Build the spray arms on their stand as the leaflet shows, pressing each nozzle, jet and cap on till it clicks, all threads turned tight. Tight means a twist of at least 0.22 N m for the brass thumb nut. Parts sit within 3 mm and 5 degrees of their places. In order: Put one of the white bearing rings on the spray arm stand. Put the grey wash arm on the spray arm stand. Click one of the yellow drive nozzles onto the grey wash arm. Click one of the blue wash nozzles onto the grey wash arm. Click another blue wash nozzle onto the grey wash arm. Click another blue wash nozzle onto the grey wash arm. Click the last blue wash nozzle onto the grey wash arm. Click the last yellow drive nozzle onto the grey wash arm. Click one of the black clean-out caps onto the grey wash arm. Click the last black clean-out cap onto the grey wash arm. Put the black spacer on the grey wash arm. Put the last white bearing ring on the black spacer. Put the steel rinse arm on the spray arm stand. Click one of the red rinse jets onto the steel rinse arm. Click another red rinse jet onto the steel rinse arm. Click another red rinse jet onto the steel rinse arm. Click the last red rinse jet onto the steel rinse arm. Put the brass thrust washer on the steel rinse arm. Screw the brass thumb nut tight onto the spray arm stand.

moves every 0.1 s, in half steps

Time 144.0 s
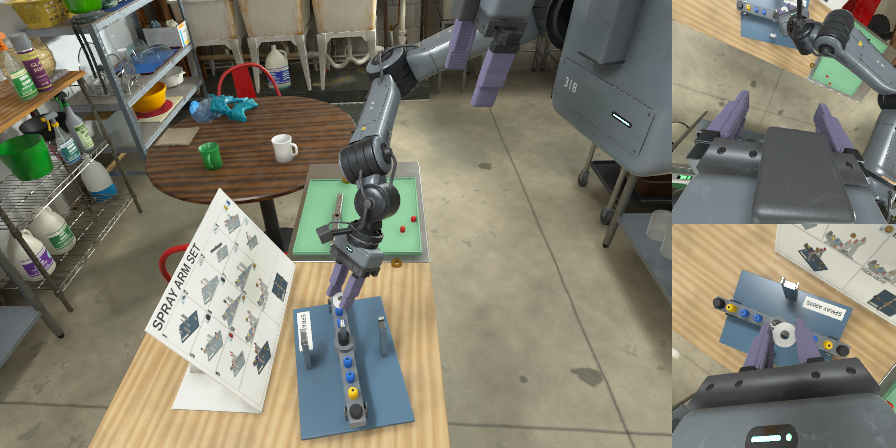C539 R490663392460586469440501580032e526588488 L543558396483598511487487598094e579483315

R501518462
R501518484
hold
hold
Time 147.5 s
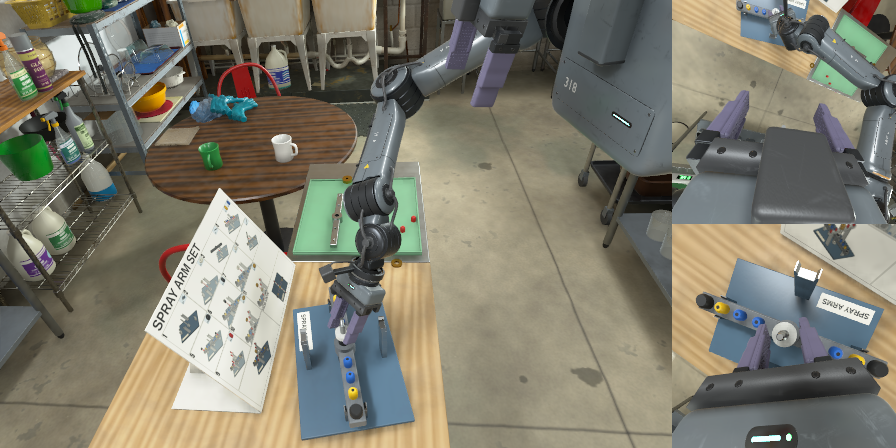C539 R490682388461587469439501579042e529595481 L543558396483598511487487598094e579483315

R500478500
R500454500
R496430508
R498420520500498500505
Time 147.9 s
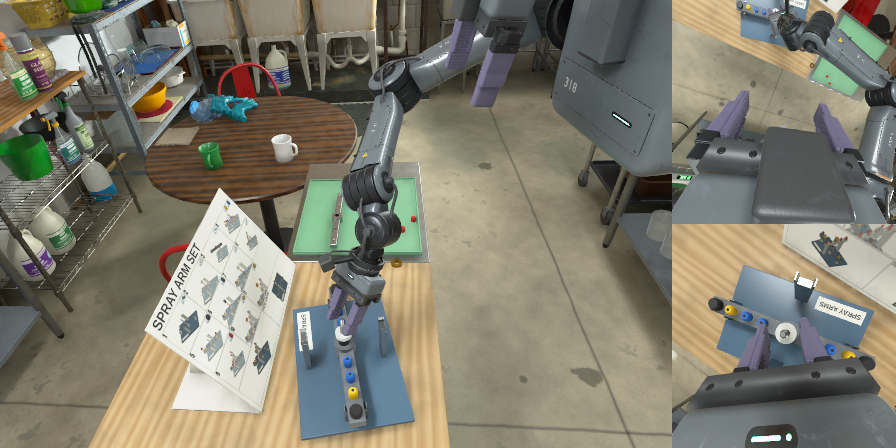C539 R490673388461587469439501579042e527592483 L543558396483598511487487598094e579483315

R498444540504492499500
R499480561509488495500
R500504581511484494500e503472556
R498516595511480494500
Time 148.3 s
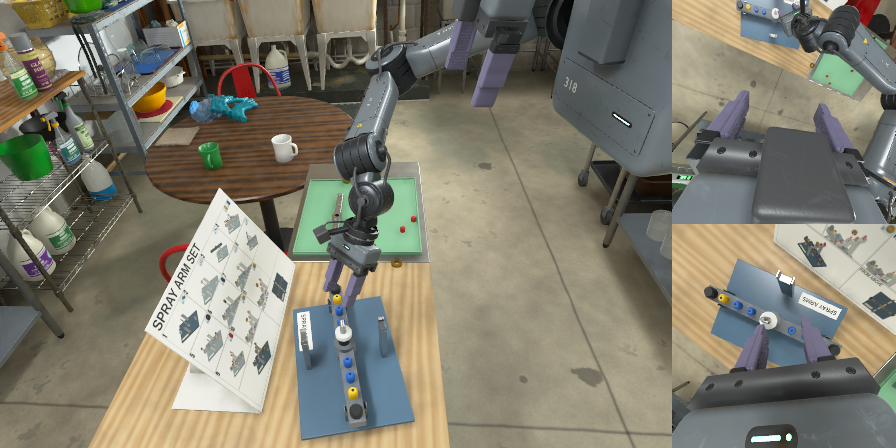C539 R490666401465589470433498574047e527585494 L543558396483598511487487598094e579483315

R499522602512480493500
R499524602511480491500
R497522601511480491500
R499522602512480493500
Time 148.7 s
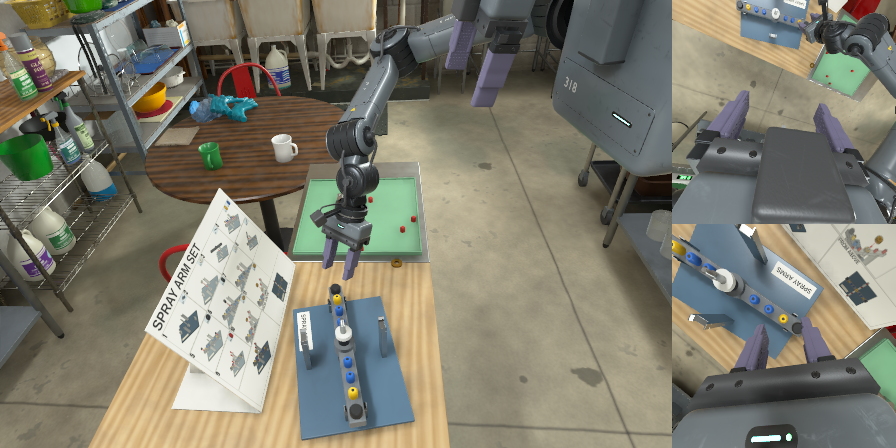C539 R489670423474593474422496562047e531581508 L543558396483598511487487598094e579483315

R499522602511480494500
R499522602511480494500
R497522604512480493500
R497522601512482493500
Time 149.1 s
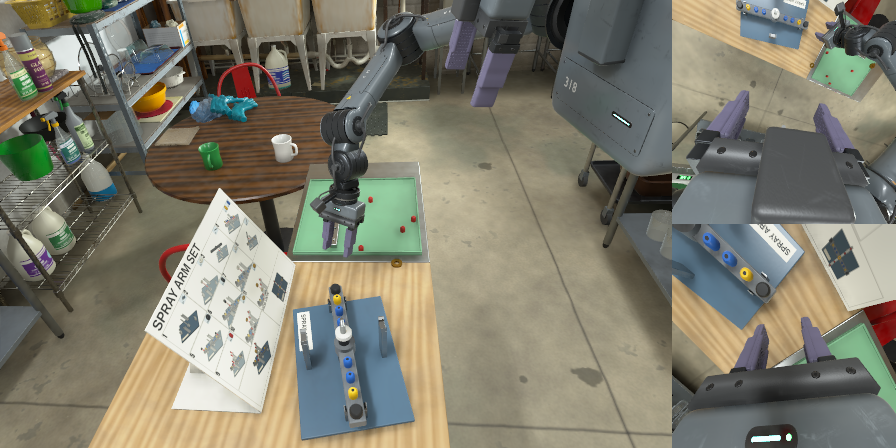C539 R489675446483596479413495549047e536577519 L543558396483598511487487598094e579483315

R497520601512482493500
R499520602512480493500
R497520604511480494500
R497522604511480494500
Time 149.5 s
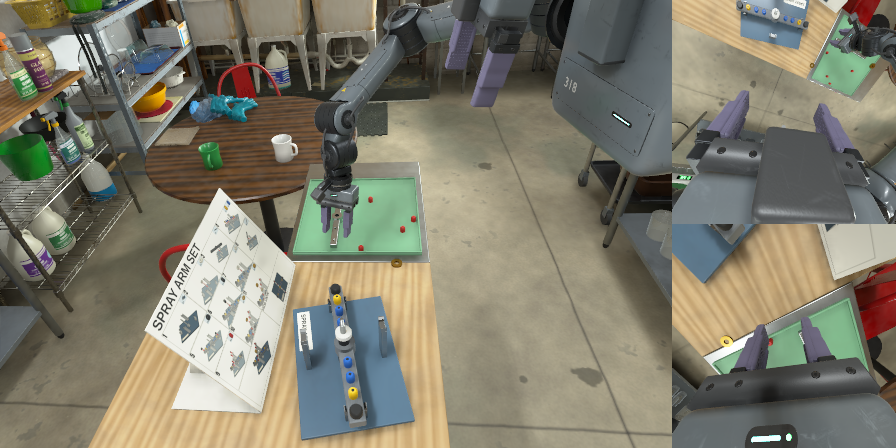C539 R488680469490598485407496535047e540574525 L543558396483598511487487598094e579483315

R499522602514480495500
R497520601514480495500e506486511
R497520604511482494500e505490509
R496520602511482494500e501494504
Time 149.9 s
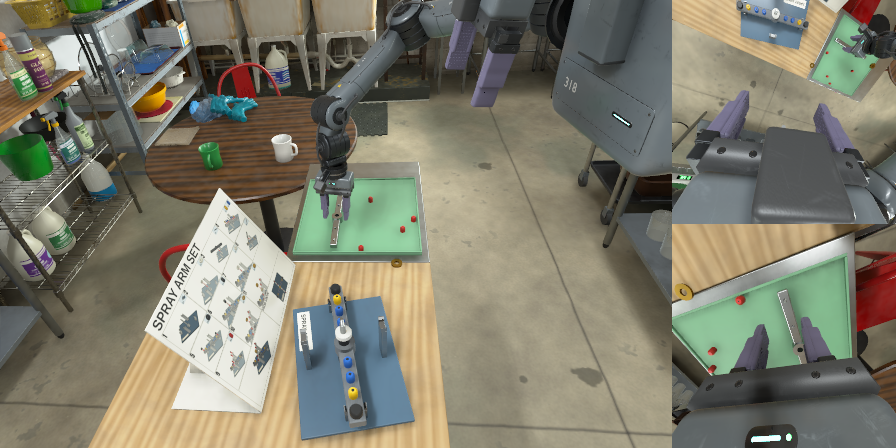C539 R487684491496600493402498521047e542572528 L543558396483598511487487598094e579483315

R500520591512482493500
R496520574511484494500
R498530550506490498500
R500538526
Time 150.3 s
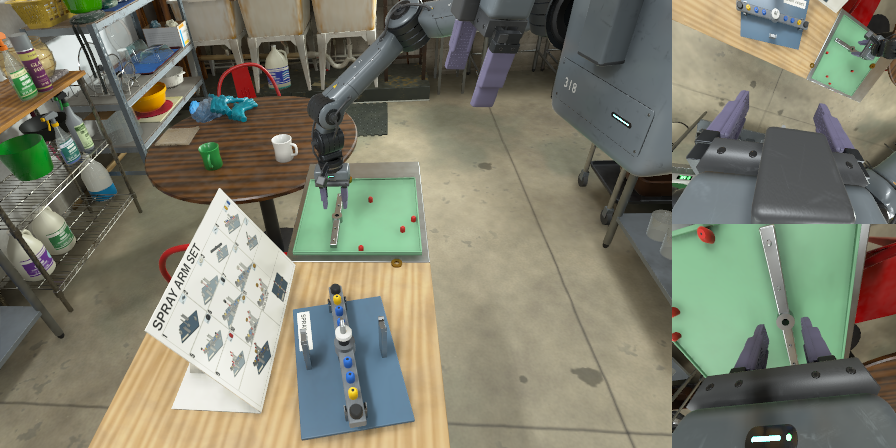C539 R487690508500600499400500509047e541573527 L543558396483598511487487598094e579483315

R501526512
hold
hold
hold
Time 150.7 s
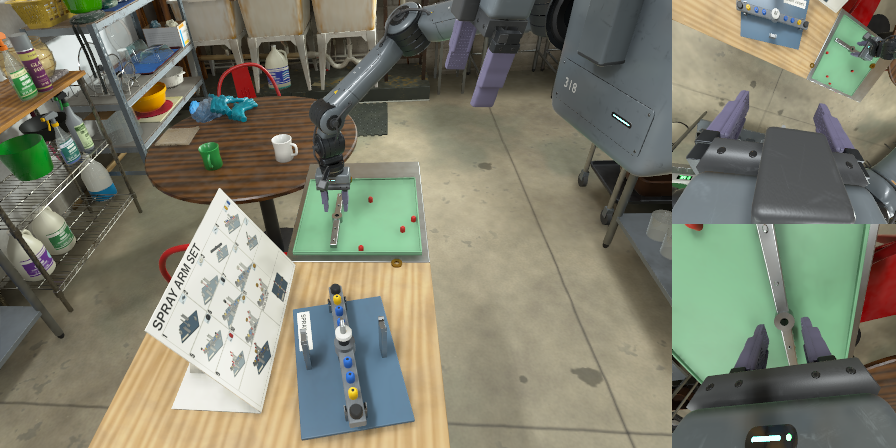C539 R487693509500600499400500509047e541575526 L543558396483598511487487598094e579483315

R500518500
R500536500
R502544499
R500538500
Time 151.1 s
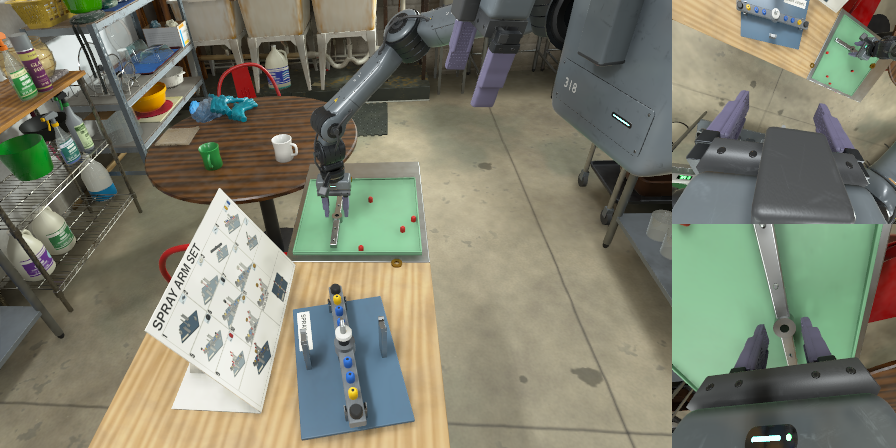C539 R487698509500600499400500509047e540579523 L543558396483598511487487598094e579483315

R498524501
R500512500
R500506500
hold
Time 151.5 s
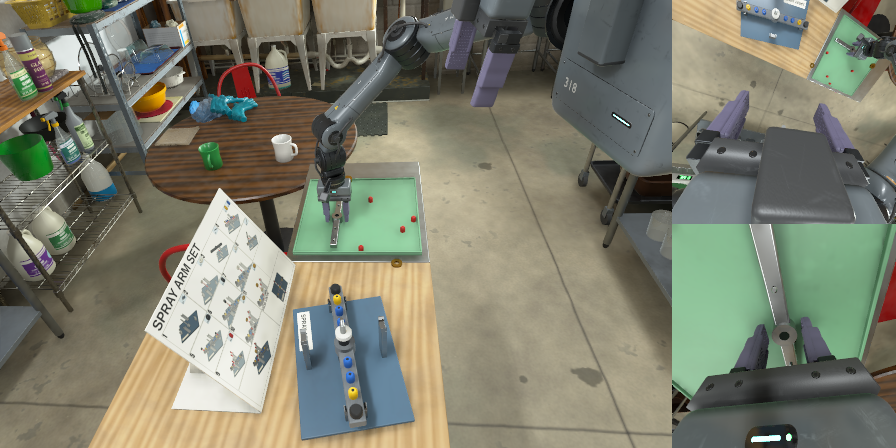C539 R487703509500600499400500509047e539581521 L543558396483598511487487598094e579483315

hold
R500498500502500499460
R500498500502500499460
R500500500500500500460
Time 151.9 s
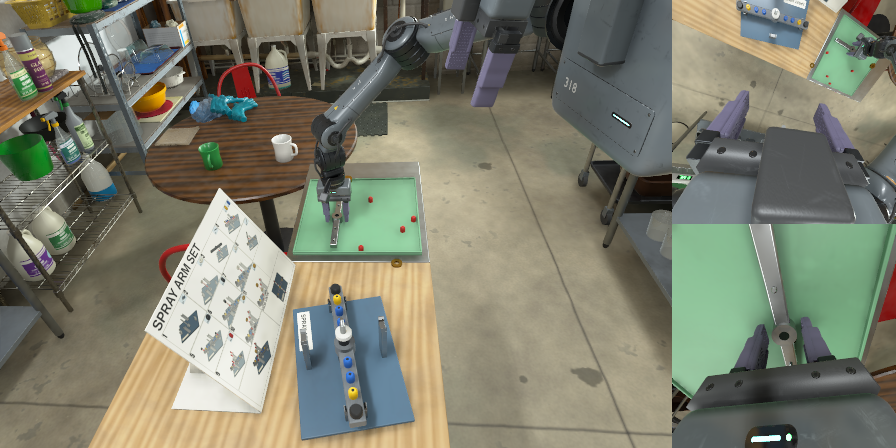C539 R487703509501600500400501509047e539581521 L543558396483598511487487598094e579483315

hold
R500500500
R499500498500500500464
hold
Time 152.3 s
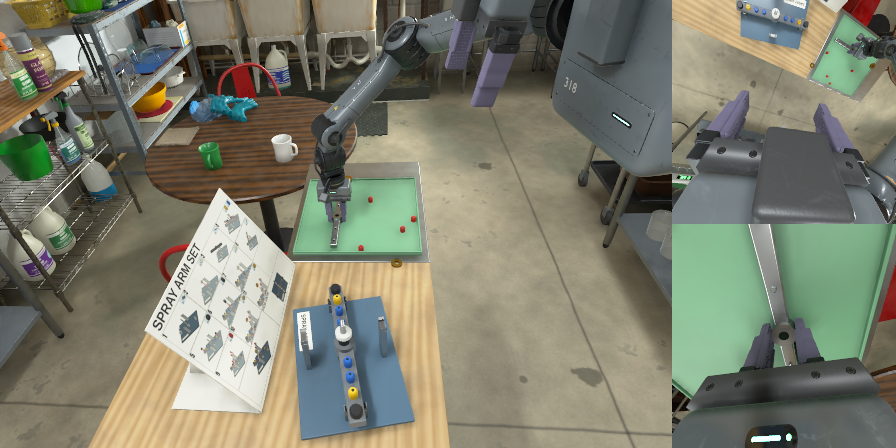C539 R487703509501600500400501509031e539581521 L543558396483598511487487598094e579483315

R500500500
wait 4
R501478494
R500456487
R498454474500508500500
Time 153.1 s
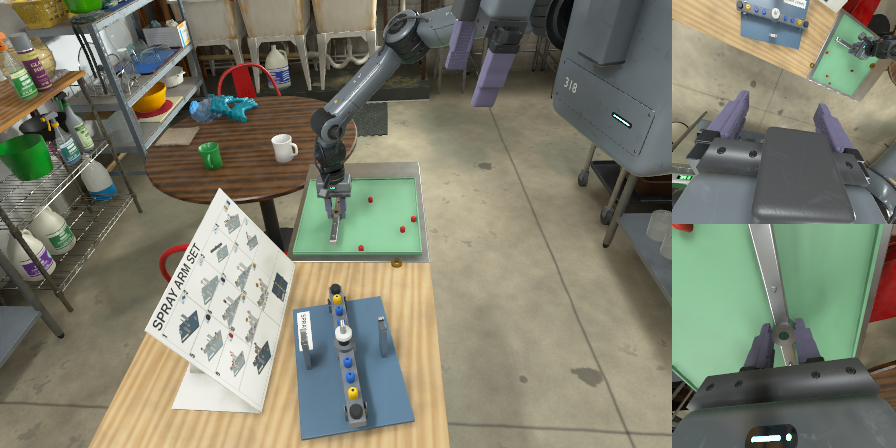C539 R487697507500600500401500510031e539578523 L543558396483598511487487598094e579483315

R501462456500516500500
R503468429500524500500
R502470408499530498500
R502472395499534498500
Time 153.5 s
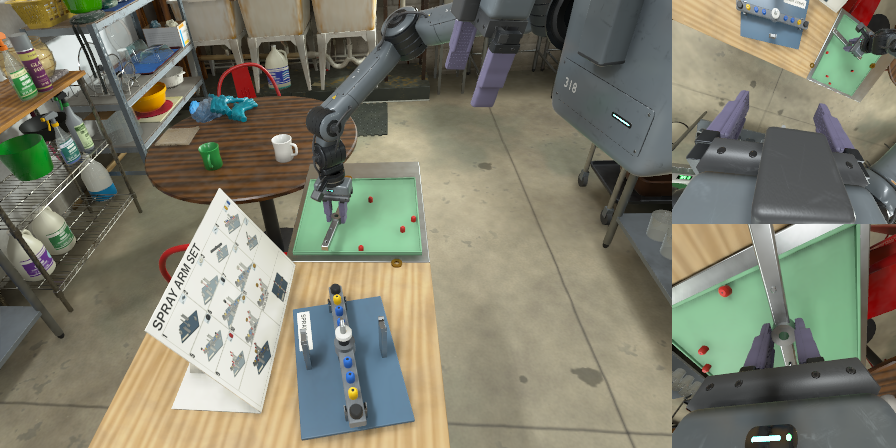C539 R487690491501600500404501530031e538576522 L543558396483598511487487598094e579483315

R503472394500534500500
R505472395500534500500
R503470396500534500500
R503470396500532500500
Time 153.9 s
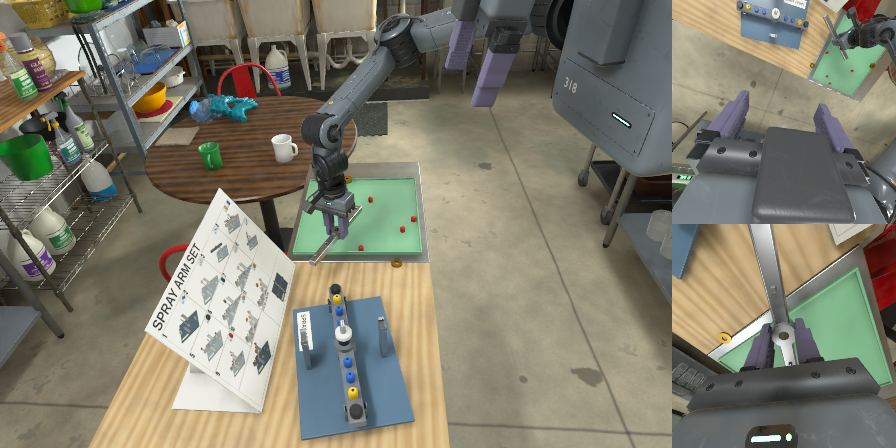C539 R488684468500600500415500553031e533578515 L543558396483598511487487598094e579483315

R503470394500532500500
R503472394500534500500
R502472395500534500500
R503470396499534498500
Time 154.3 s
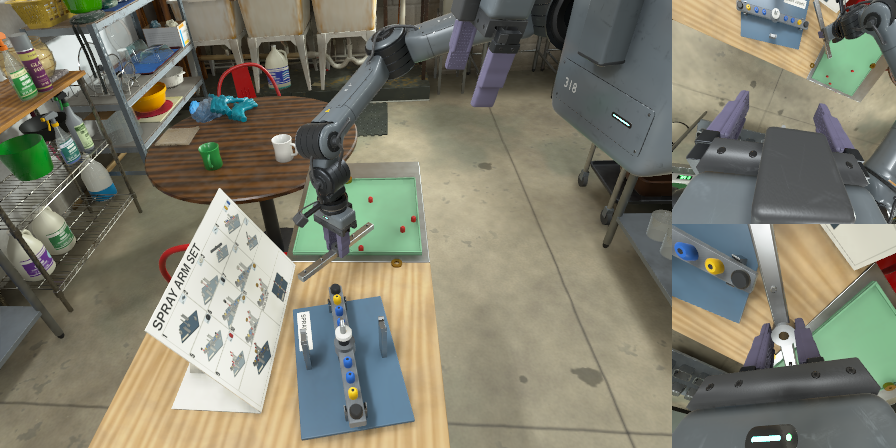C539 R489677444500600500431500573031e527580502 L543558396483598511487487598094e579483315

R503470396499534498500e472498425
R502470395500534500500e471482421
R502470395500534500500e471472414
R503472396500534500500e477474412
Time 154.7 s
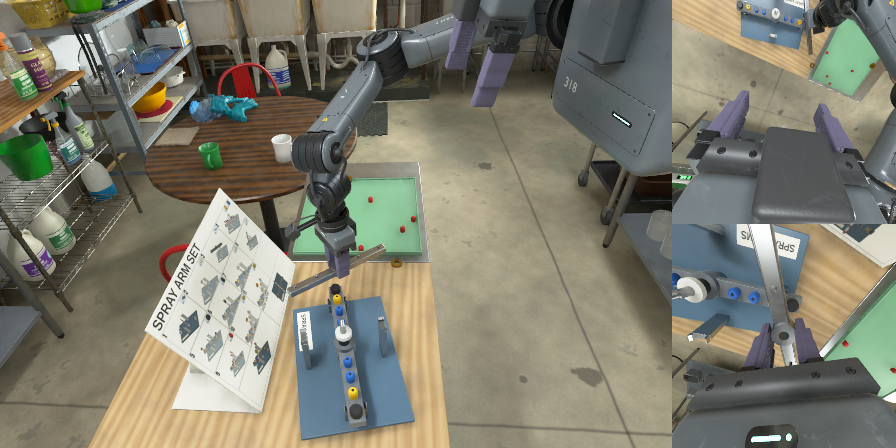C539 R490671421501600499453501588031e521577485 L543558396483598511487487598094e579483315

R503472396500532500500e484476411
R505470395498532501500e489476407
R504470398498534501500e494474408
R502474412500534500500e501476413
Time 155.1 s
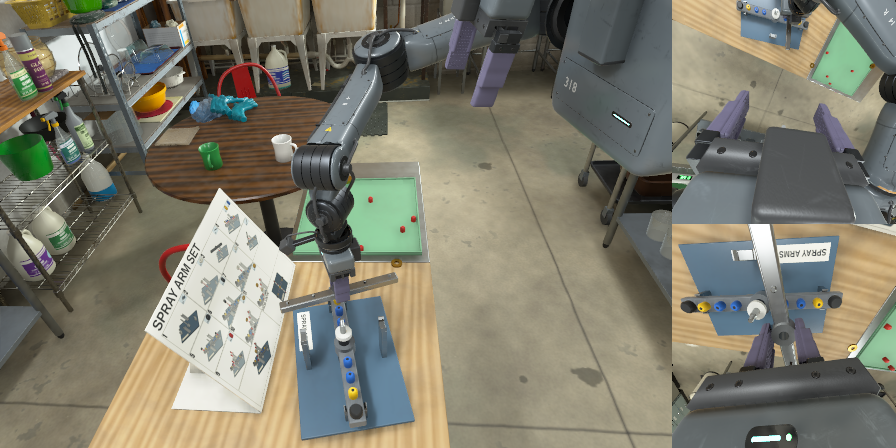C539 R491665399500600499476501597031e519571464 L543558396483598511487487598094e579483315

R502482428500530500500e506490427
R501504449500518500500e510504444
R501524466
R501520484
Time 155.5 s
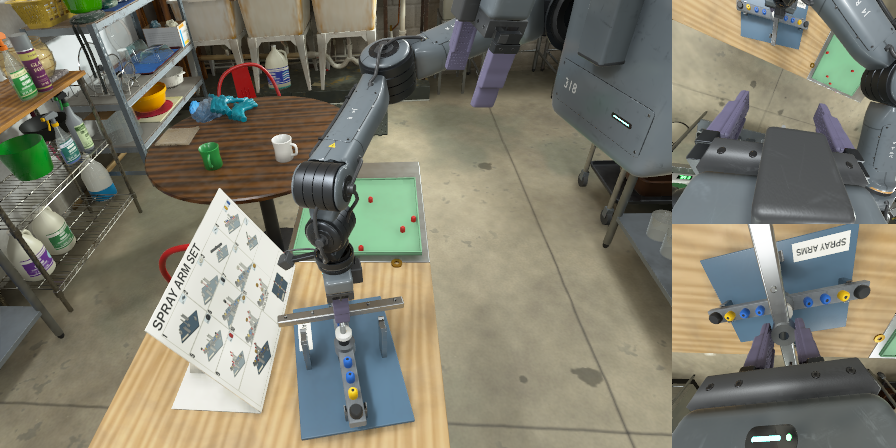C539 R491667388500600499487501599031e521571451 L543558396483598511487487598094e579484315

hold
hold
hold
R502504499
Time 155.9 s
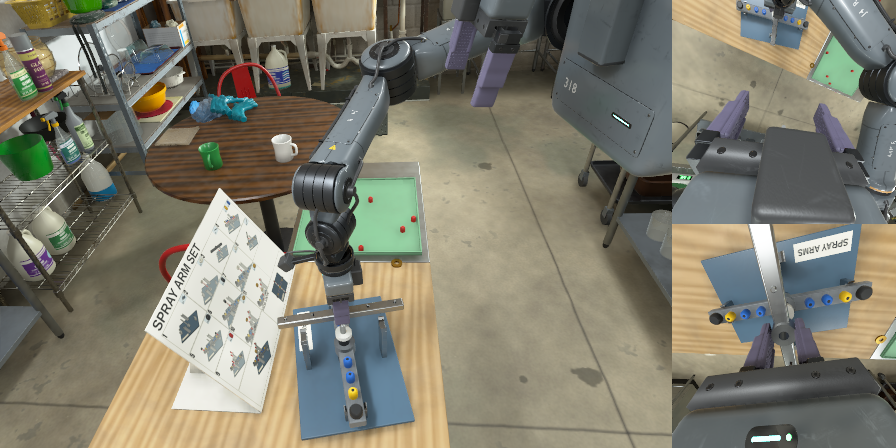C539 R491667388500600499487501599031e521572450 L543558396483598511487487598094e579483315

R501508502
R501510502
R501512502
R500518500
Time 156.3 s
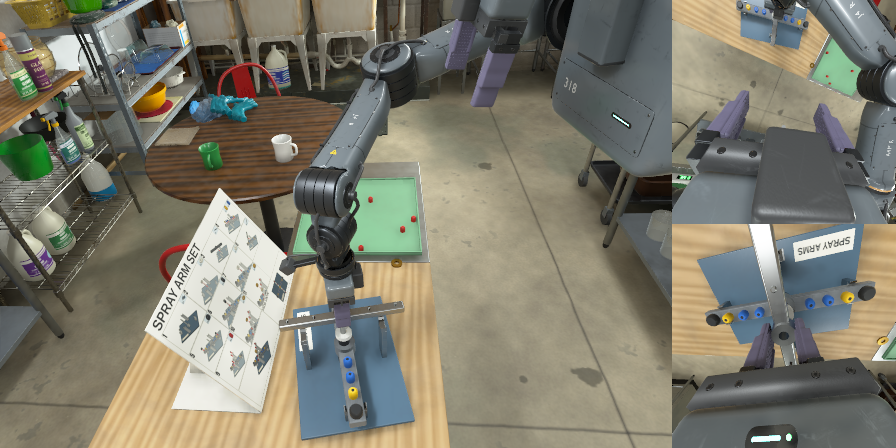C539 R491669389500600499487501599031e521573450 L543558396483598511487487598094e579483315

R500524500
R500526500
R500524500
R499514498
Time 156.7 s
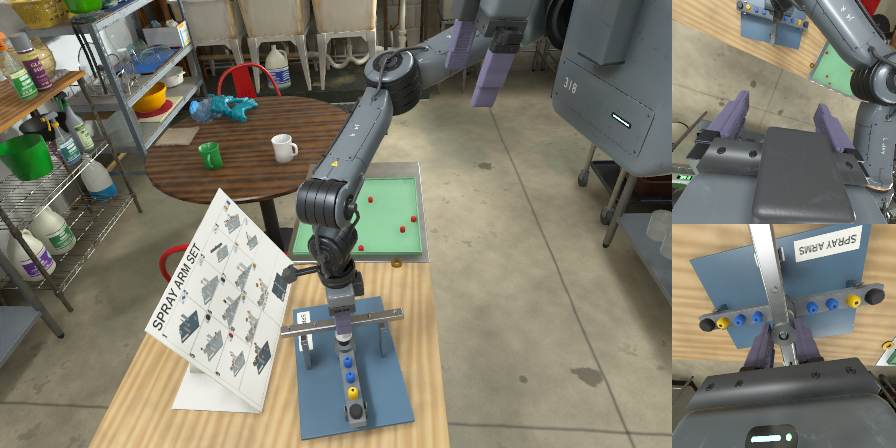C539 R491675389500600499487501599031e523576448 L543558396483598511487487598094e579483315

R500504500
hold
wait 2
R500506500
R500512500
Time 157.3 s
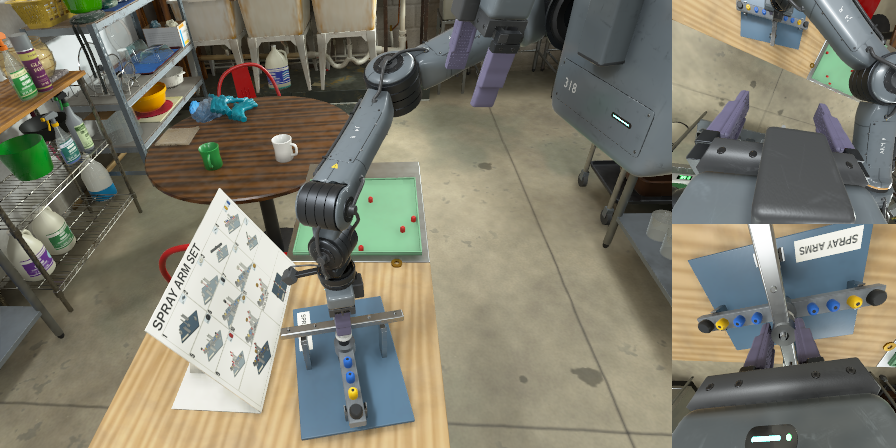C539 R491676389500600499487501599031e523577448 L543558396483598511487487598094e579483315

R500514500
R500512500
R500512500
R500512500
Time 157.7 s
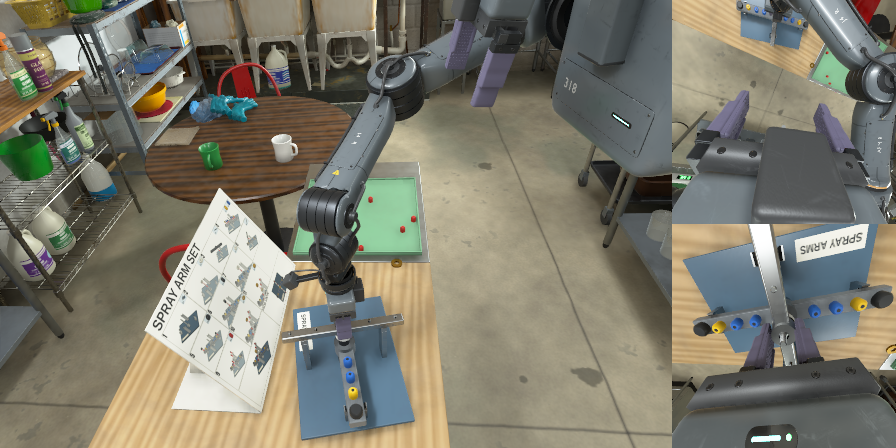C539 R491679389500600499487501599031e524578447 L543558396483598511487487598094e579483315

hold
hold
R500502500500500500510
R500502500500500500509
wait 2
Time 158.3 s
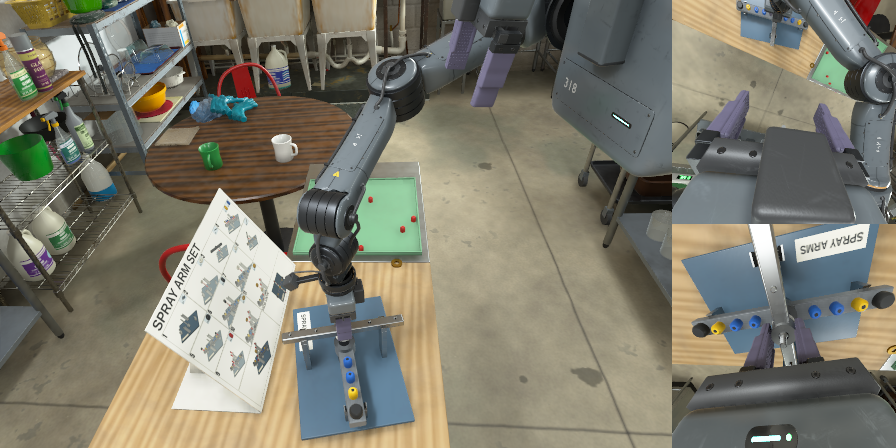C539 R491680389500600499487501599037e524579447 L543558396483598511487487598094e579483315

hold
hold
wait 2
R500478500
R501452502
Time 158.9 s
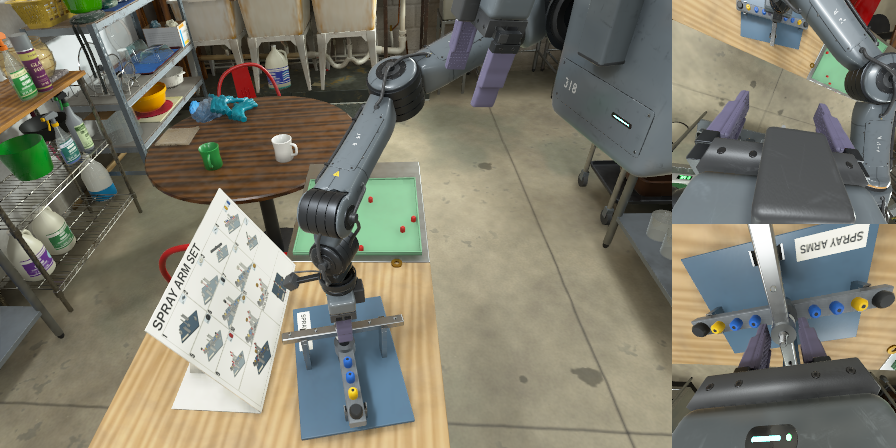C539 R492678389500600499487501599040e524578447 L543558396483598511487487598094e579484315

R500428510
R507422522501500502490
R518450546499500506500
R530486571499500511500
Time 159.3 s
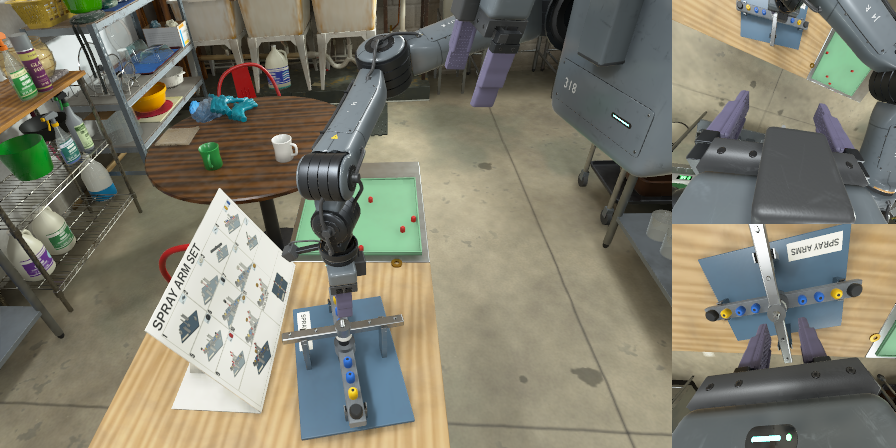C539 R493664394498600499487501599040e519571459 L543558396483598511487487598094e579484315

R536512589500502513500
R537522590500502513500
R538526592499500511500
R538526595497500512500
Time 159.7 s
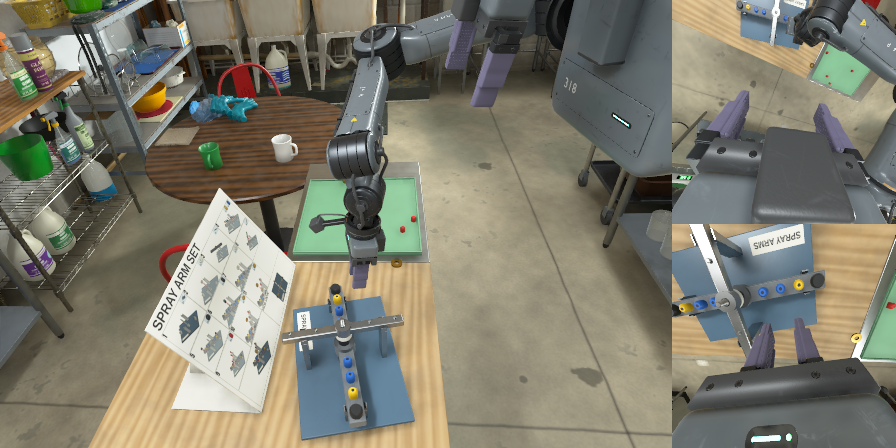C539 R501668413487599498488501599030e520573483 L543558396483598511487487598094e579484315

R537524593498502514500e524504596
R538524592500502513500
R537524590500500513500
R537526593500500513500
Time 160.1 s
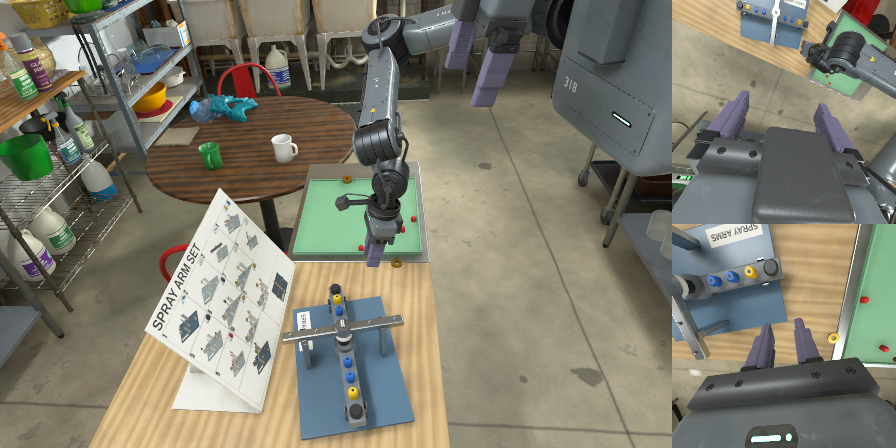C539 R509673434477597497489500599030e526574504 L543558396483598511487487598094e579483315

R537524593498502514500
R537524593498502514500
R537524593499500511500
R537524593499500511500e576486591
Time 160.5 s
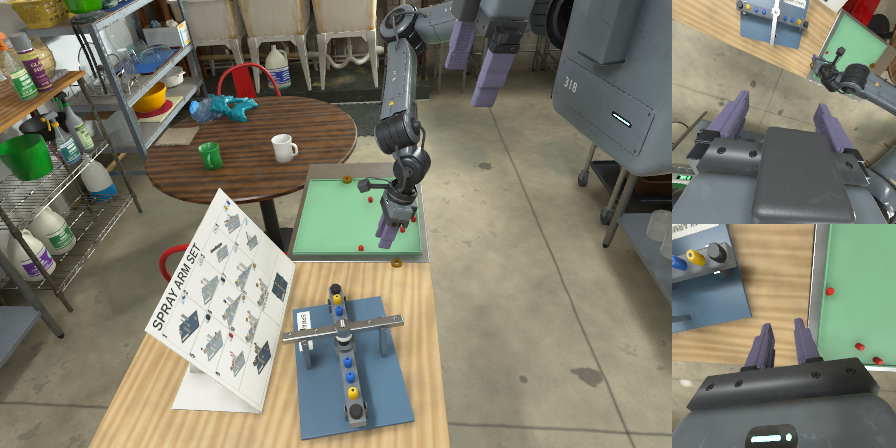C539 R517678454468595496490500599030e540575525 L543558396483598511487487598094e579483315

R537524593498502514500
R537524590498502514500
R537524590498500514500e605492573
R534522590498500514500e608494563
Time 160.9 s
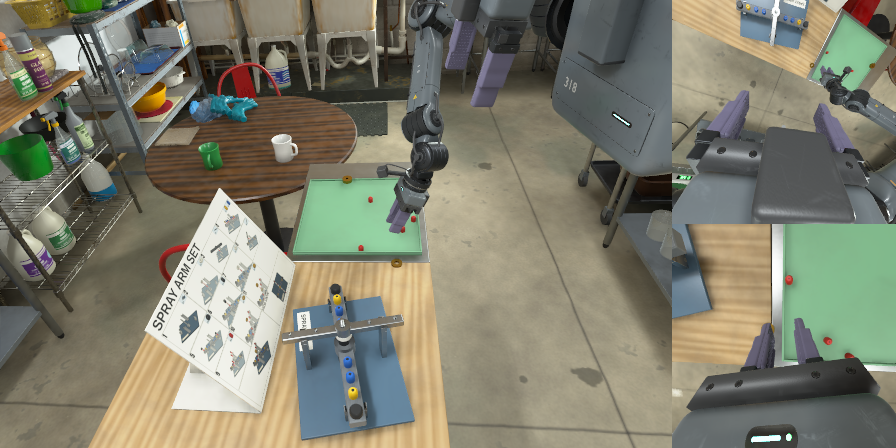C539 R526683475458591496491500600030e560572542 L543558396483598511487487598094e579483315

R535522587498500514500e591494546
R528522575498500514500e571498529
R518530552499500511500
R508538527
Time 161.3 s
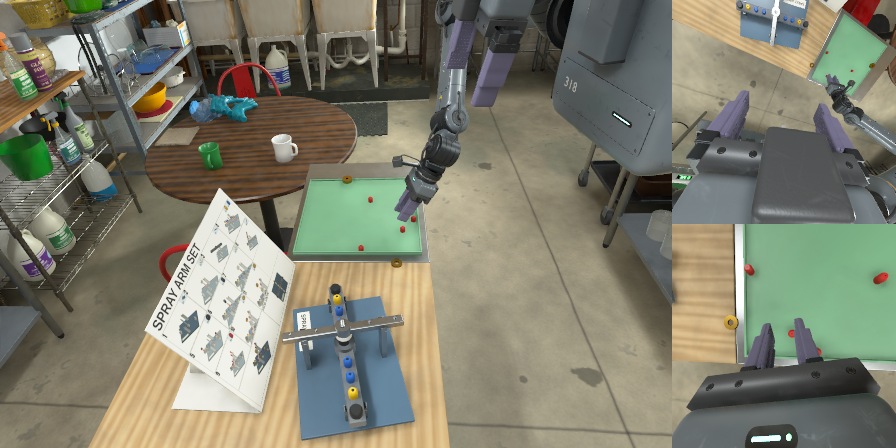C539 R532689491451587496491500600030e575572549 L543558396483598511487487598094e579483315

R501526507
hold
hold
hold
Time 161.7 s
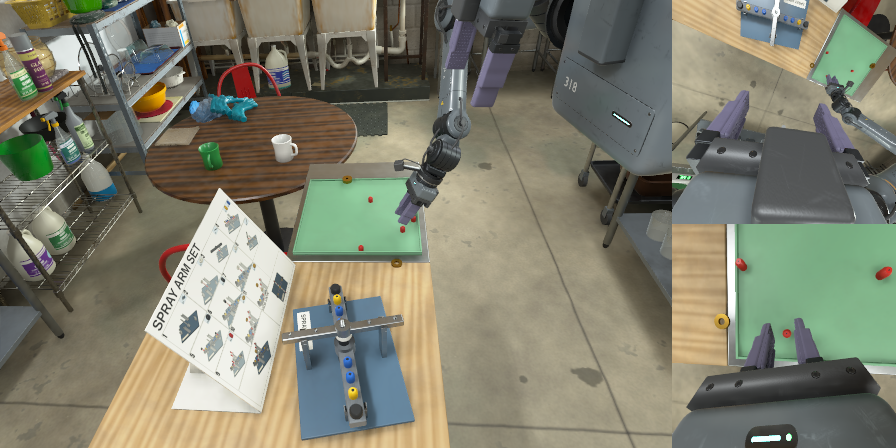C539 R532692492450586495491500600030e574574548 L543558396483598511487487598094e578483315

hold
hold
R500518500
R498536501
R498542501
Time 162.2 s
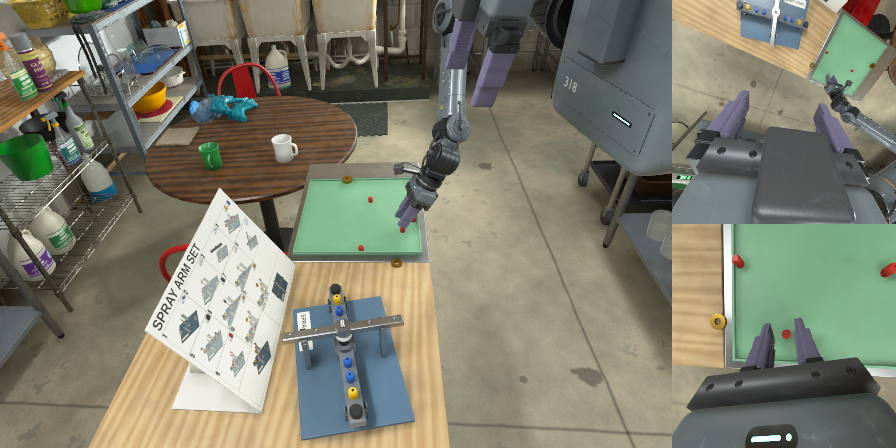C539 R532696492450586495491500600030e572576547 L543558396483598511487487598094e578483315

R500538500
R500526500
R500514500
hold
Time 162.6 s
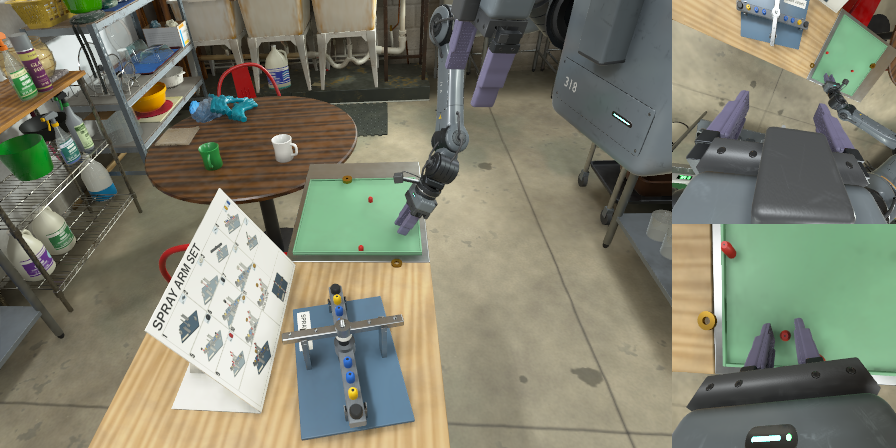C539 R532702492450586495491500600030e570581544 L543558396483598511487487598094e578483315

hold
R500500500500500500470
hold
hold
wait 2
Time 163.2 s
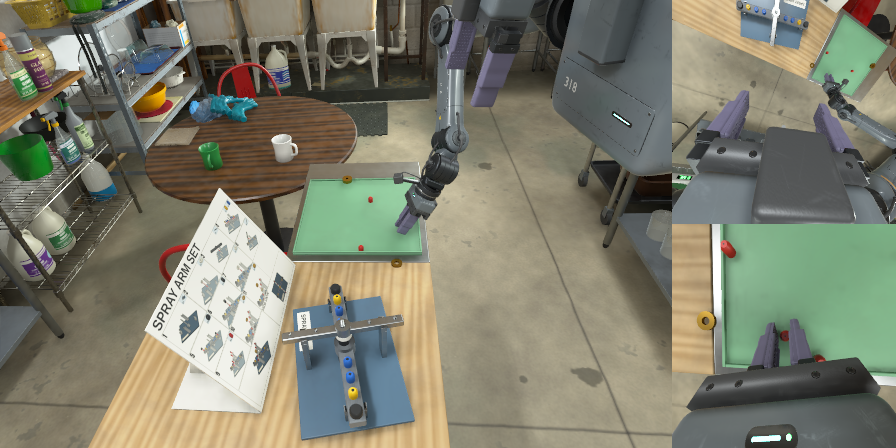C539 R532702492450586495491500600014e570581544 L543558396483598511487487598094e578483315

hold
hold
hold
R498478497
R491456489
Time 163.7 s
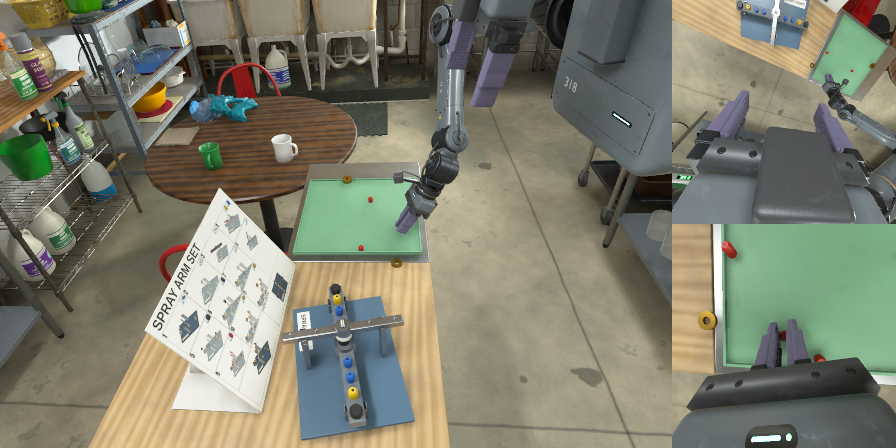C539 R532702492450586495491500600014e571580545 L543558396483598511487487598094e578483315

R476452466500498500500
R462462438500494500500
R449470418500490500500e456506479
R442474413499490498500
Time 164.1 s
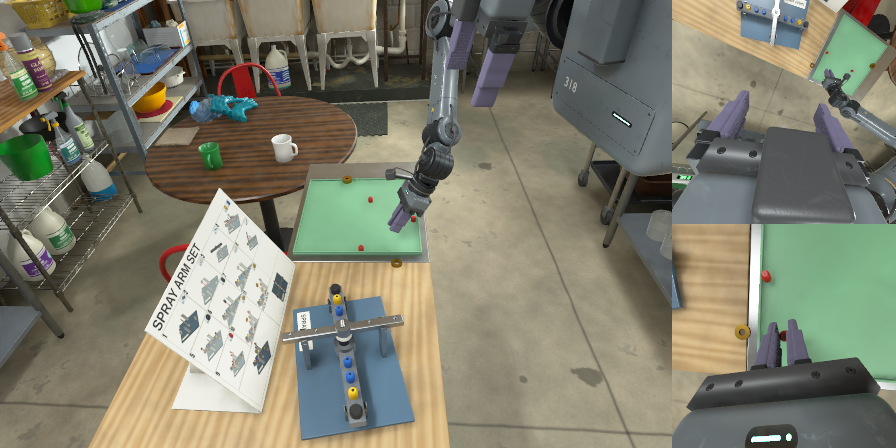C539 R525692480450586493487500599014e566578544 L543558396483598511487487598094e579483315

R440476413500490500500
R444478412500492500500
R444478412500492500500
R441476411500490500500
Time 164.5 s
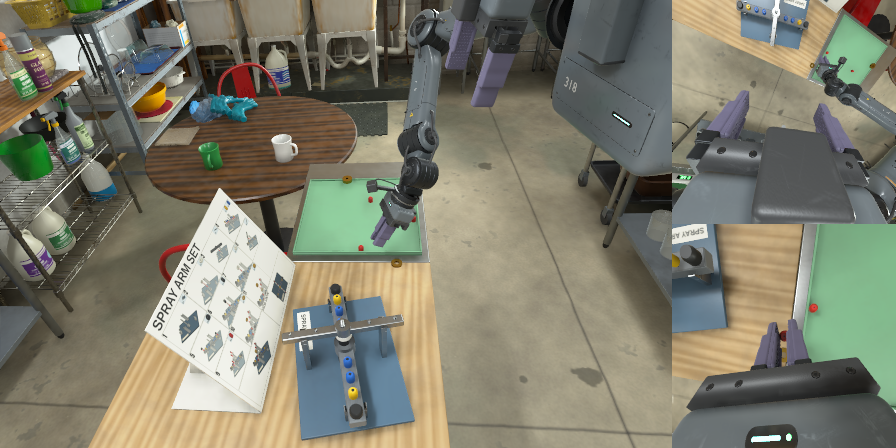C539 R512687461451586490480500598014e554582535 L543558396483598511487487598094e579483315

R441476411500490500500
R444476412499490498500e441512437
R444476412500492500500
R441476411500492500500
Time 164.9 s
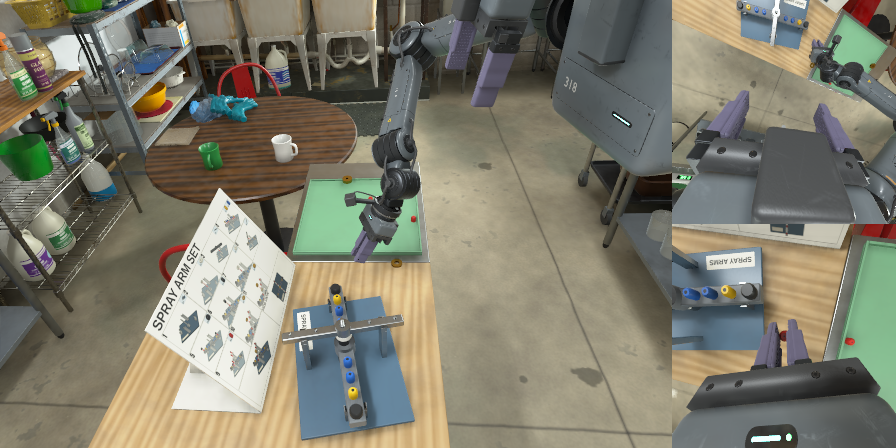C539 R501682443451586486474501596014e542585521 L543558396483598511487487598094e579483315

R443478410500490500500
R442478413500490500500
R444476412500490500500
R444476412500492500500
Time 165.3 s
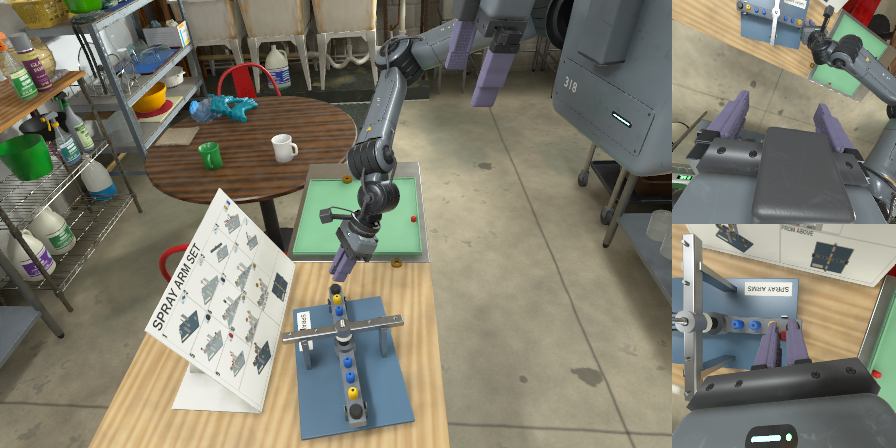C539 R486676421453586482466501594014e532587505 L543558396483598511487487598094e579483315

R444476412500492500500
R442476413500490500500
R442476413500490500500
R444476412500490500500
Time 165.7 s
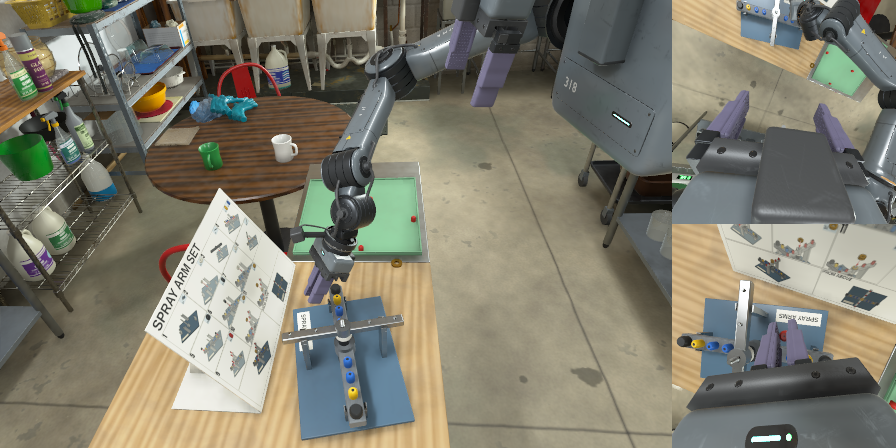C539 R474671402454587479460501591014e525587486 L543558396483598511487487598094e579483315

R446478415500490500500
R450482422498492501500
R464504447498494501500
R481526469
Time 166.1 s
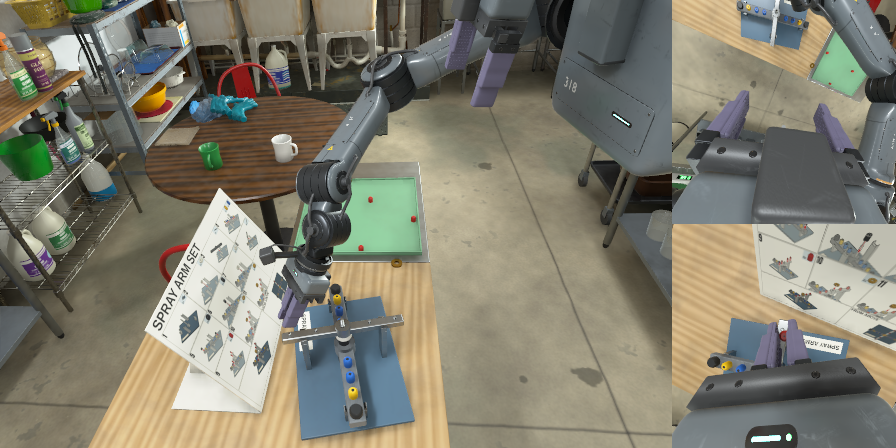C539 R463669386456586476454501589014e523585469 L543558396483598511487487598094e579483315

R493522488
hold
hold
hold
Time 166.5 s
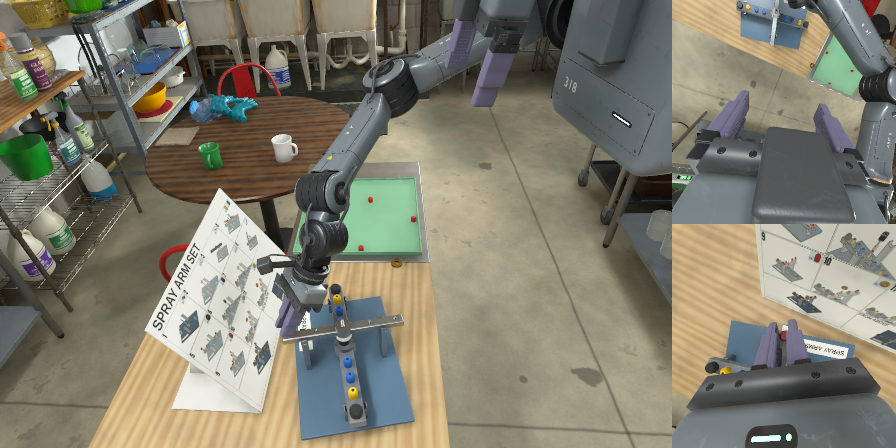C539 R462671384456586476454501589014e523586466 L543558396483598511487487598094e579483315

R501506502
R501510502
R501510502
R500510500
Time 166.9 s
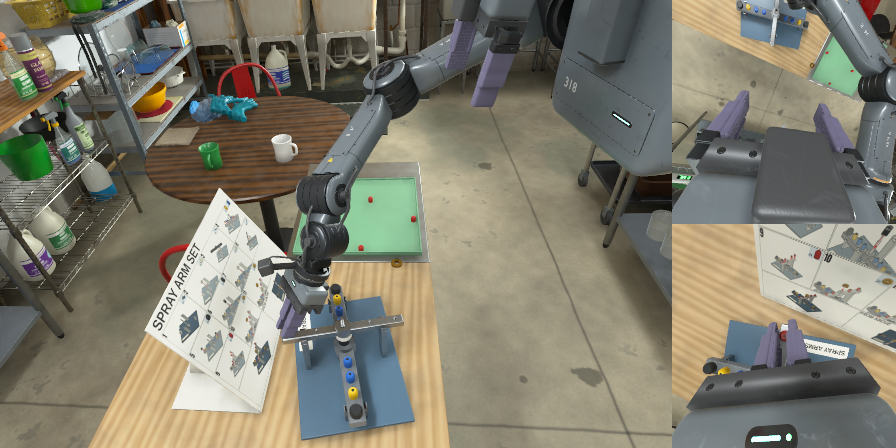C539 R463673384456586476454501589014e524587466 L543558396483598511487487598094e579483315

R500512500
R501514502
hold
hold
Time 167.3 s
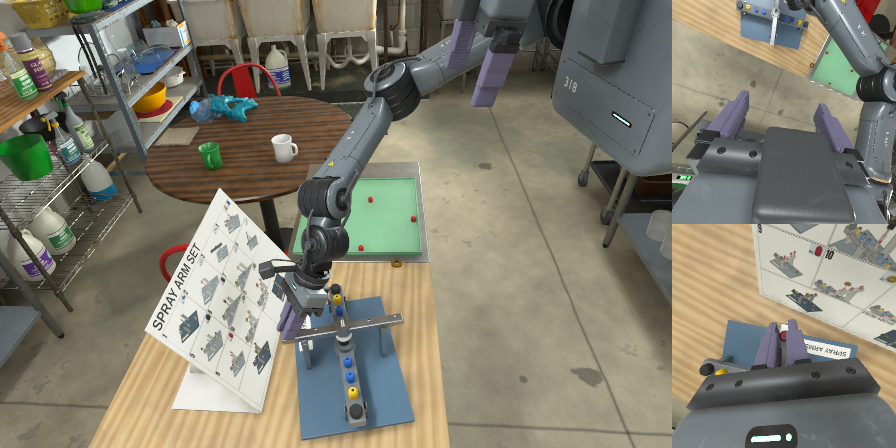C539 R462675384455586476454501589014e524587465 L543558396483598511487487598094e579483315

hold
R504512502
R505518504
R506522505
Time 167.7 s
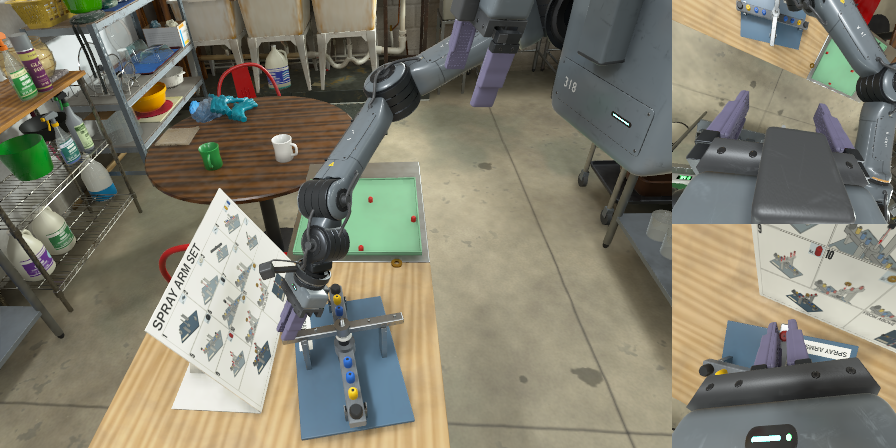C539 R462675384455586475454501589014e524588465 L543558396483598511487487598094e578483315

R509526505
R511528507
R509526505
R506514505
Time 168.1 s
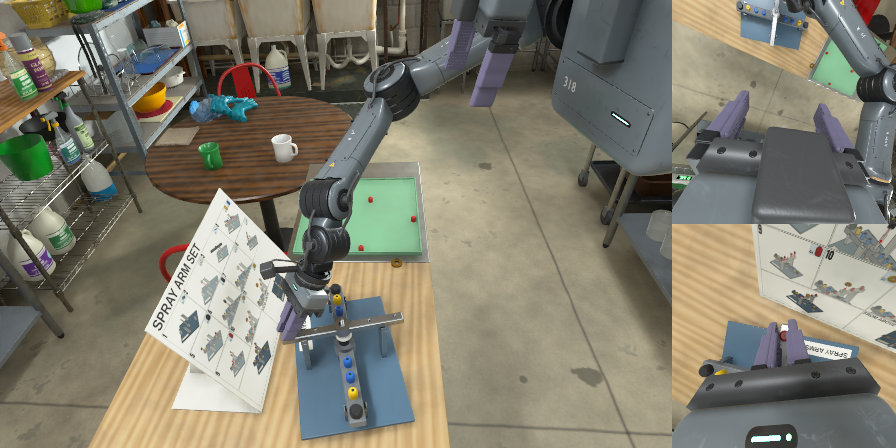C539 R462675384454585475454501589014e524588466 L543558396483598511487487598094e578483315

R504504502
R503500500
hold
hold
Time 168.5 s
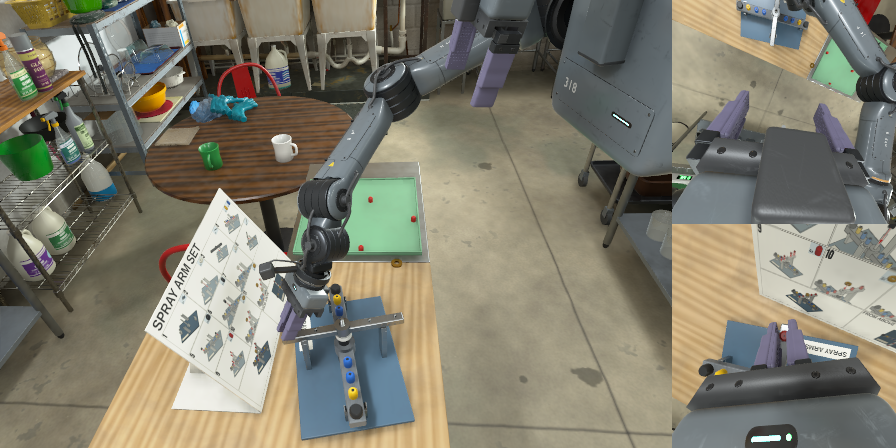C539 R462675384455586476454501589014e524588465 L543558396483598511487487598094e579483315

R503500500502500499510
R503500500502500499508
hold
hold
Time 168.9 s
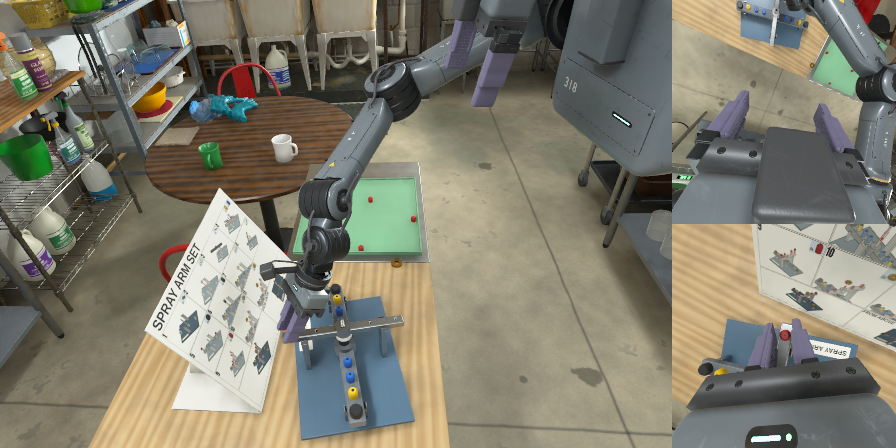C539 R463675384456586476454501589024e524588465 L543558396483598511487487598094e579483315

hold
hold
R498500501
hold
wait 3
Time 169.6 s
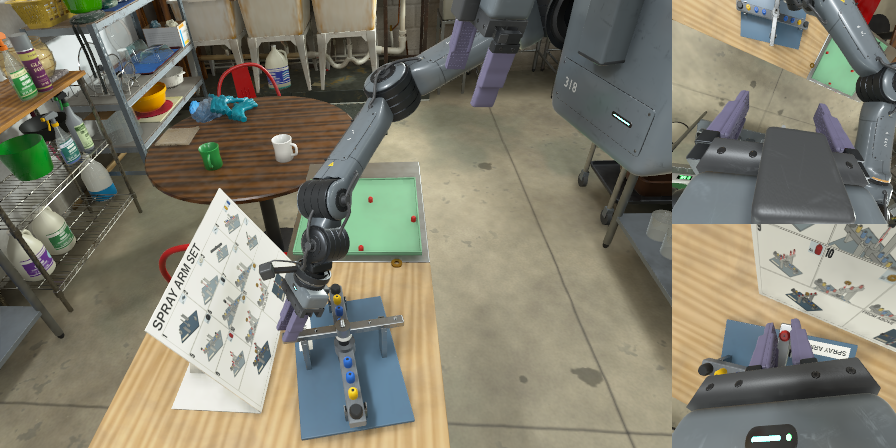C539 R463675384456586476454501589022e524587465 L543558396483598511487487598094e579483315

R501480502
R503458508
R509448534
R519456561500502500508
